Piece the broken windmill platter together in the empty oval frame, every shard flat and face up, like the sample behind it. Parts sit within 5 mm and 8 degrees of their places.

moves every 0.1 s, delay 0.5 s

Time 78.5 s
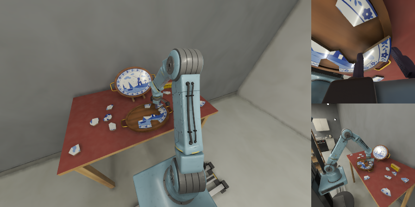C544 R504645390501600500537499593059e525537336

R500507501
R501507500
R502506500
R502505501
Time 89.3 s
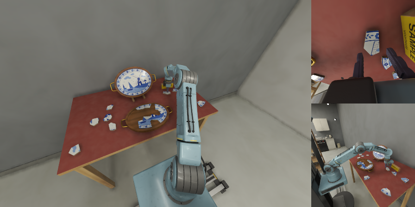C544 R531646442501600500508500600050e539569365

hold
hold
hold
R500499500
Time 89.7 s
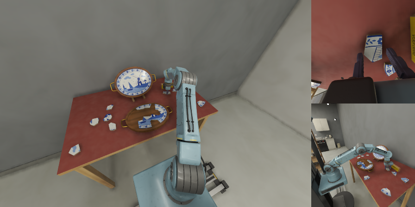C544 R531653442501600500508500600050e539572367

R500494500
R499488498500501500500
R493484491500509500500
R485484482499518500500
R474484470499527500500
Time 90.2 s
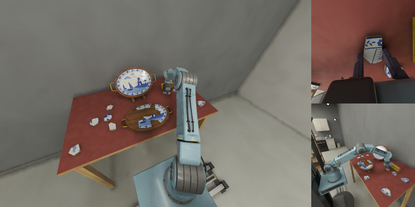C544 R531654442501600501508499600041e540572367

R467486461500534500500
R464490457500537500500
R462494455500538500500
R463498455499537499500
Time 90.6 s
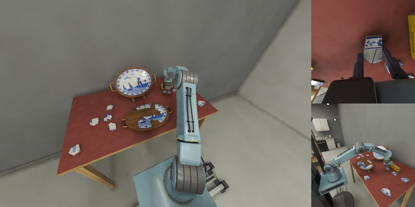C544 R529649440501600501514499599041e539568365

R463500455499538500500
R463503456500537500500
R467505460500534500500
R475506470499526500500
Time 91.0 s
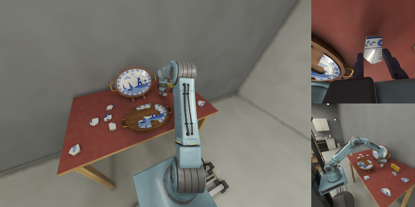C544 R516644425501600501559499581041e529553354

R484505480499518500500
R491503490500510500500
R497501497
hold
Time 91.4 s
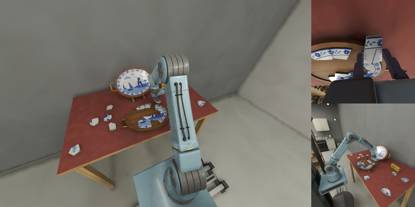C544 R500644405501600501593499537041e516543343

hold
R500502500499499500500
R501505499
R501507499
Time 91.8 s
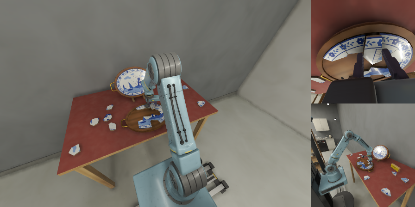C544 R491646395501600500600499508041e509540337

R501507500
R500505502
R500503502
hold
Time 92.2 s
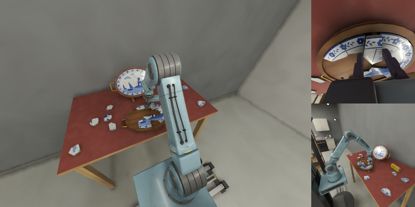C544 R492646395501600500600499508041e509541338

hold
R500500501500500500505
hold
hold
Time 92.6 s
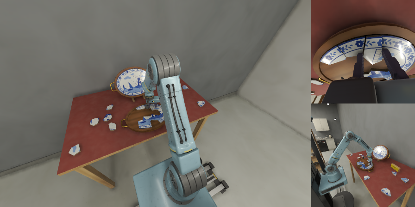C544 R492649395501600499600499509041e509542339

hold
R500498500
R499494500
R506491501501502500519
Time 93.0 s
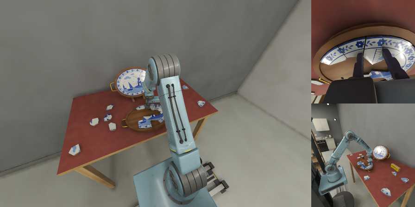C544 R492649396501600499600499509045e509542339

R519490504500506500500
R536491508500510500500
R549492511500513500500
R558493512500516500500
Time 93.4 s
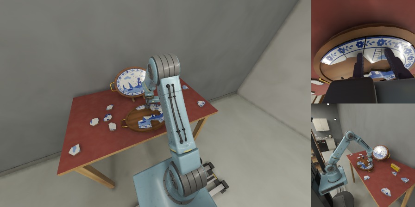C544 R492648396501600499600499509046e509542339

R561496512500517500500
R561498512500516500500
R559499512500516500500
R560500513500516499500
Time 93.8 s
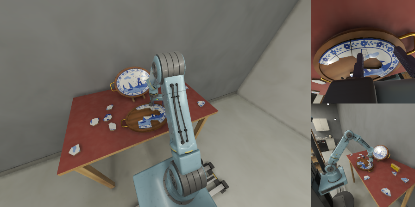C544 R503644398501600500600499498065e513540338

R559500513500516500500
R559501513500516500500
R560502512500516500500
R560503512500516500500
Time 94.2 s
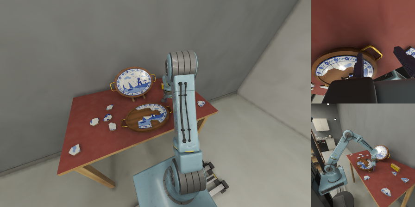C544 R529642403501600500596499473065e524539340

R559503512500516500500
R559504513500516499500
R556504512500516499500
R547504509500513500500
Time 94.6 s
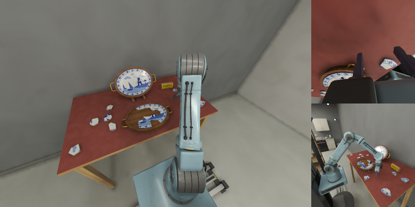C544 R556643408501600499587499450065e535543345

R535504507501509500500
R520503504501505500500
R507501502500502500500
hold
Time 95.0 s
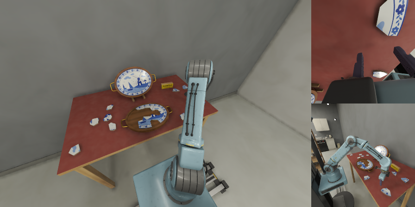C544 R582644413501600499572498430065e547551351

hold
R500499500
R500504500
R500512500
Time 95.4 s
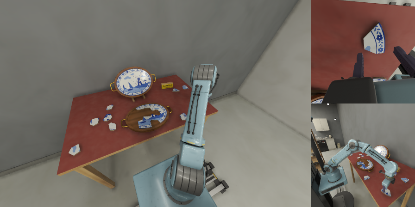C544 R595646416500600499563499422065e555558355

R500517500
R500516500
R500512499
R500508500
R500504500500501500489
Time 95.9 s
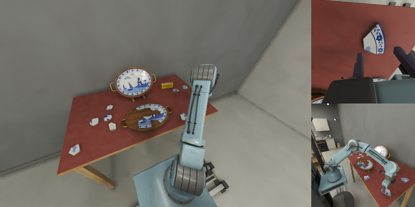C544 R595646416501600499563499422065e555558355

hold
hold
hold
R500496500
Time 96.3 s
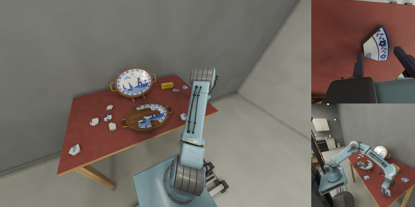C544 R595653416501600499563499422065e556561357

R500491500
R493487498500494500500
R481487494500484500500
R466488490500473500500
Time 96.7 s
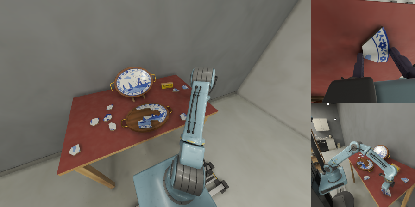C544 R595654416501600499562499422056e556562357

R453489485500463500500
R445490483500457499500
R442491482500455500500
R443494482500455500500
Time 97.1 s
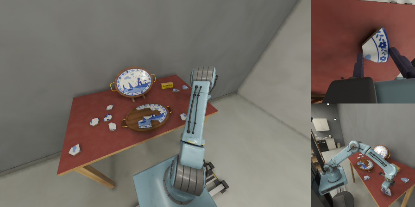C544 R594651415500600499565499424056e555560356

R443495482500455500500
R441496482500456500500
R442497482500456500500
R442498481500455500500
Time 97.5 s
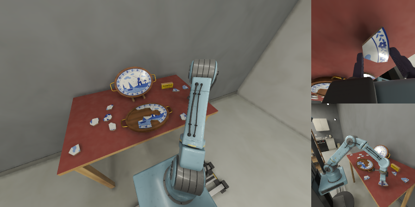C544 R574646410501600499594499467056e548548348

R442498481499455500500
R443499482499457500500
R442500482500456500500
R443500482500456500500
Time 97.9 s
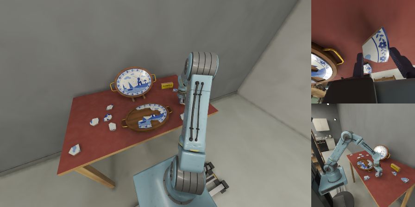C544 R549644402501600500594499535056e541540340

R442501481500455501500
R443502482500457501500
R442502481500456500500
R445503483500457500500e485508508
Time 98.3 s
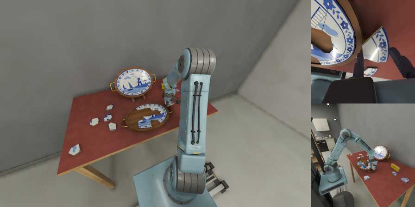C544 R523643394501600500550499587056e534536336

R446504483500458500500e485510511
R455505486500465500500e485510510
R467504489499475500500e487508507
R480502494499485501500
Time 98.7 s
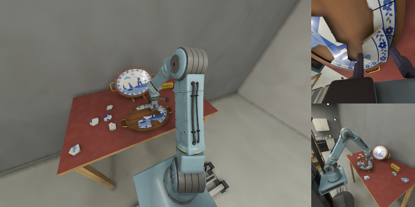C544 R497643386501600501483499599056e527536336

R492501498500494501500
hold
R501500500
hold
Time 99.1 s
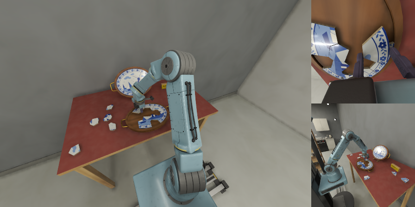C544 R475645379501600501429500571056e520540340

R500501500
R500504501500499500500
R500506502
R500506501
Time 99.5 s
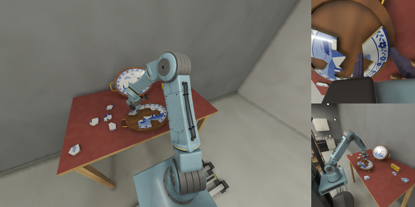C544 R469646378500600501420500560056e518541341

R499506500
R499506501
R499504501
hold
R500500500
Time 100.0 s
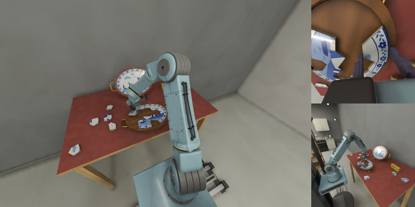C544 R469647378500600500420500559056e517542342

hold
hold
R500500500500500500505
hold
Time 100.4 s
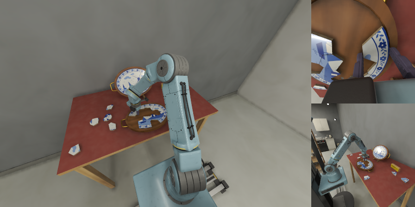C544 R469650378500600500420500560056e517543343

hold
hold
R500498500
R500494500
R504491499500506500500
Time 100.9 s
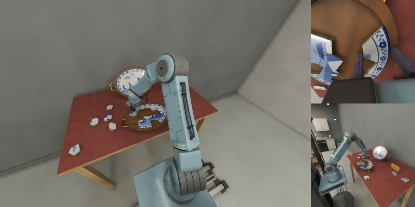C544 R469650379500600501420500559061e517543343

R510491499500517500500
R518493500500530500500
R525494500500542500500
R530494500500549500500
R531495499500551500500
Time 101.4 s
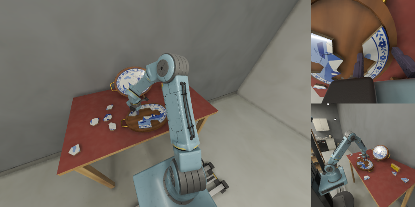C544 R469649379500600501420500559061e517543342

R530496500500550500500
R530497500499550500500
R530498500499549500500
R531498500500550499500
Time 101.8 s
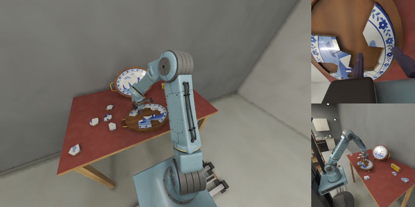C544 R476645378500600501452500588061e519538337

R531498499500550499500
R530499500500551500500
R531500500500551500500
R531500500500550500500
